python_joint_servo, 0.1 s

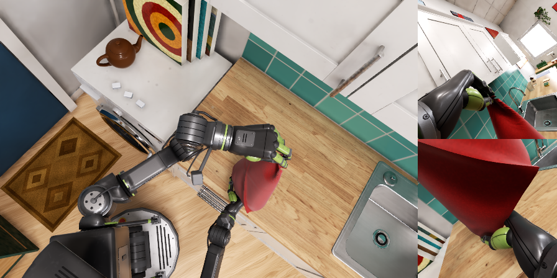R joints 50 0 -66 81 -161 29 -74, 507 259 1017, -6 95 -31, 100 6 0, 0, tips 15 40 125, 24 48 125, 8 49 126, -10 41 56, -22 41 51. L joints 88 28 -7 100 46 -89 11, 528 232 1483, 77 -26 -59, -55 20 -81, 0, tips 14 -38 125, 24 -50 125, 6 -50 126, -10 -43 56, -22 -42 51. Torso joints 456. Camera 279 129 2083, 14 28 -95, 98 -14 10
right.servo_j([0.874, 0.000, -1.159, 1.420, -2.806, 0.504, -1.294])
right.gripper.move(0.000)
right.move_thumb(0.015, 0.040, 0.125)
right.move_index(0.024, 0.048, 0.125)
right.move_middle(0.008, 0.049, 0.126)
right.move_ring(-0.010, 0.041, 0.056)
right.move_little(-0.022, 0.041, 0.051)
left.servo_j([1.540, 0.480, -0.129, 1.745, 0.797, -1.549, 0.198])
left.gripper.move(0.000)
left.move_thumb(0.014, -0.038, 0.125)
left.move_index(0.024, -0.050, 0.125)
left.move_middle(0.006, -0.050, 0.126)
left.move_ring(-0.010, -0.043, 0.056)
left.move_little(-0.022, -0.042, 0.051)
torso.move(0.456)

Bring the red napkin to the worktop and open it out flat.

right.servo_j([0.868, 0.049, -1.168, 1.519, -2.805, 0.571, -1.295])
right.move_thumb(0.017, 0.059, 0.117)
right.move_index(0.021, 0.040, 0.121)
right.move_middle(0.005, 0.038, 0.120)
right.move_ring(-0.010, 0.043, 0.056)
right.move_little(-0.021, 0.041, 0.051)
left.servo_j([1.525, 0.499, -0.125, 1.756, 0.785, -1.557, 0.203])
left.move_thumb(0.017, -0.060, 0.117)
left.move_index(0.020, -0.039, 0.121)
left.move_middle(0.005, -0.040, 0.121)
left.move_little(-0.021, -0.041, 0.051)
